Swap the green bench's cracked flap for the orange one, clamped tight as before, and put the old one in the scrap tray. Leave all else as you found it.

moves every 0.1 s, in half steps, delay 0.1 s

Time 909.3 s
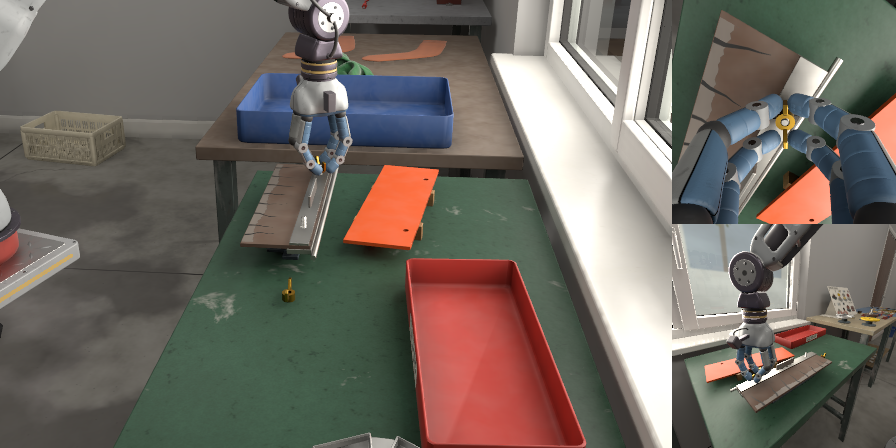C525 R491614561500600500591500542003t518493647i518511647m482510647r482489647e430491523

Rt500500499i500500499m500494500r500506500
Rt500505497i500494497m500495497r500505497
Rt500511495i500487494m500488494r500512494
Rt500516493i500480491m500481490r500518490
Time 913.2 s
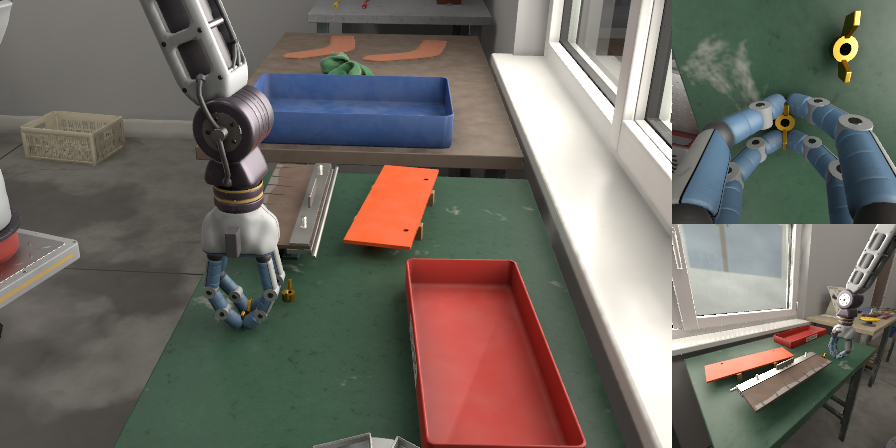C525 R469627461500600500600500491000t519495647i518510647m482507646r482492646e427481471

hold
Rt500499499i500500499m500500499r500500499
R500496500i500501499m500501499r500499499
R500472500t500495500i500505500m500505500r500495500
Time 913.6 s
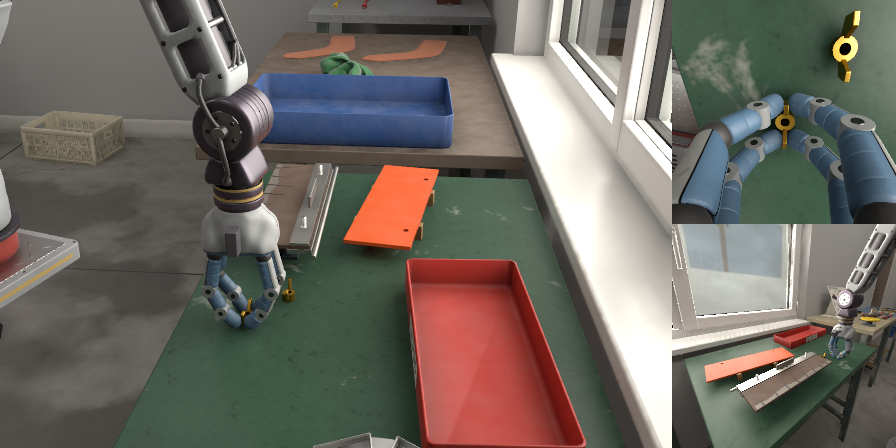C525 R469627461500600500600500491003t518493647i518511647m482509647r482491647e427481471

R500446503t500490500i500508500m500509500r500491500
R503430512t500490500i500508500m500509500r500491500
R507426523i500505500r500495500
R510436543i500501500
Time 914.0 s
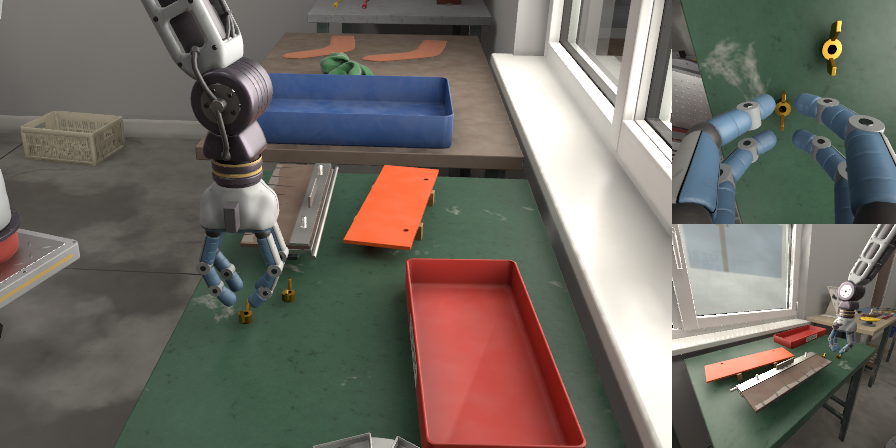C525 R470618462500600500600500491019t518484647i518518647m482517646r482483646e419476473

R514454564t500499500m500501500
R521474584
R526486596
R528496608
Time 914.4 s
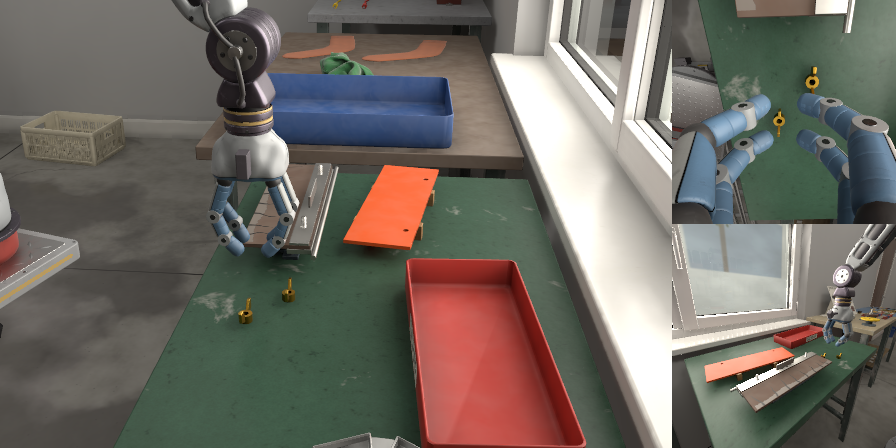C525 R473607475500600500600500491023t518481647i518519647m482519646r482481646e413472481

R528500610
R528500610
R527500609
R527502609
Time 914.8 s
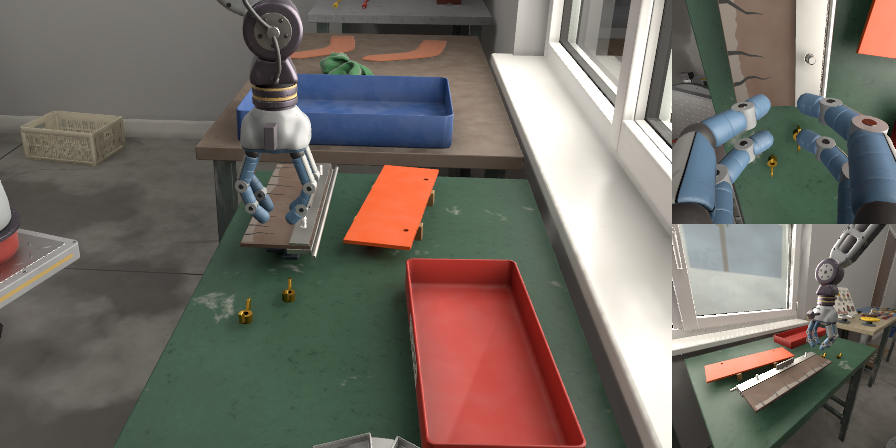C525 R479607498500600499600500491023t518481647i518519647m482519646r482481646e416474490

R528502608
R528504608
R526506601
R519514580
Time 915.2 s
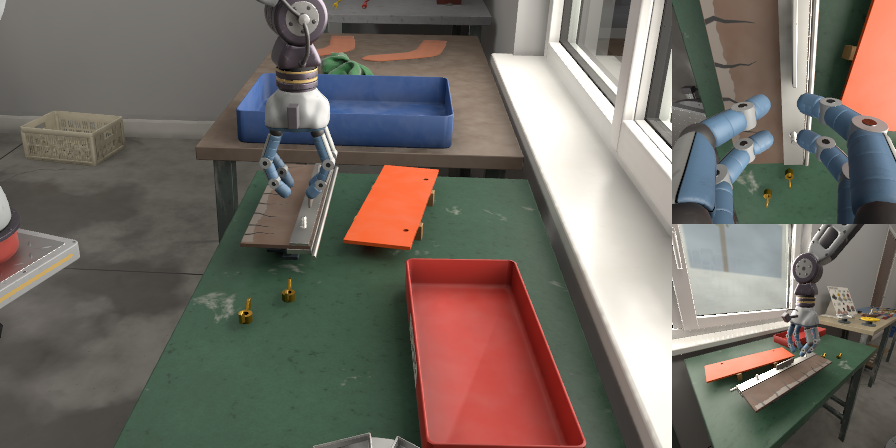C525 R485607521500600499600500491023t518481647i518519647m482519646r482481646e421478501

R514524557
R508536529
R504538508
R501524498
